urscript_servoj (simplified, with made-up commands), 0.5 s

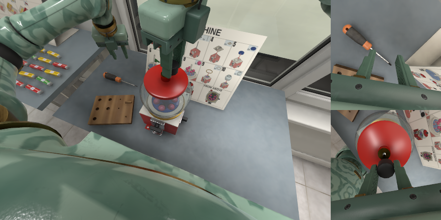R joints 117 -4 -71 95 153 -134 -103, 380 83 297, 1 1 -100, 97 -26 1, 31. L joints 80 65 -58 111 115 -123 -67, 520 371 149, 18 12 -98, 50 -87 -2, 40. Torso joints 206. Base. Head 21 63. Camera 185 23 478, 42 16 -89, 37 -93 0
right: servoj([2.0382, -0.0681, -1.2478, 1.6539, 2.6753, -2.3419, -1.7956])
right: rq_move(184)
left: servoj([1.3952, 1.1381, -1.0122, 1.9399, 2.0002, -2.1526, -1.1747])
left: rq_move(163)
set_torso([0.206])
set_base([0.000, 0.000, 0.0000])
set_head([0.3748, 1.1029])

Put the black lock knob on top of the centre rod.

right: servoj([2.0307, -0.0954, -1.2506, 1.6156, 2.6587, -2.3456, -1.8074])
right: rq_move(206)
set_base([0.000, 0.000, -0.0001])
set_head([0.3737, 1.1027])
